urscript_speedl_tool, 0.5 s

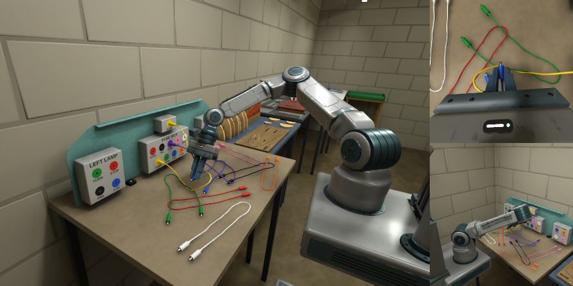R -54 428 743, -26 87 -42, -85 0 53, 11. Base. Camera 492, 2 37 93, 100 -4 0

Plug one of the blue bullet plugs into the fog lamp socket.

speedl(in_tool([0.133, 0.049, 0.033, -0.62, -0.02, 1.10]), a=5)
rq_move(254)
set_base([0.000, 0.000, 0.000])
